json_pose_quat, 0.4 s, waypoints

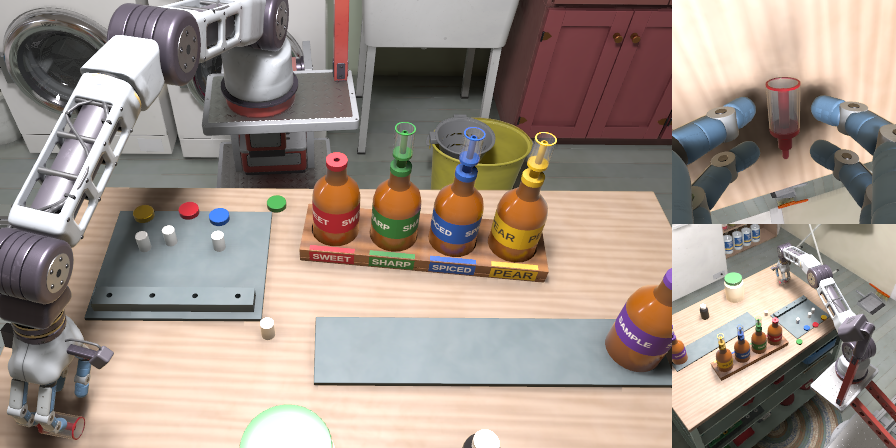R 1054 -271 69, 16 -13 -98, 95 -26 19, 38, tips 19 -27 146, 18 27 146, -18 28 147, -18 -27 147. Base. Camera 1485 74 862, -68 6 -73, 8 100 1
{"arm": {"position": [1.054, -0.271, 0.069], "rotation": [0.102, 0.793, 0.601, 0.022], "gripper": 0.038, "thumb": [0.019, -0.027, 0.146], "index": [0.018, 0.027, 0.146], "middle": [-0.018, 0.028, 0.147], "ring": [-0.018, -0.027, 0.147]}, "base": [0.000, 0.000, 0.000]}

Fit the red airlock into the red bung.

{"arm": {"position": [1.059, -0.277, 0.033], "rotation": [0.105, 0.792, 0.600, 0.026], "gripper": 0.037, "thumb": [0.019, -0.026, 0.146], "index": [0.018, 0.026, 0.146], "middle": [-0.018, 0.026, 0.147], "ring": [-0.018, -0.025, 0.147]}}
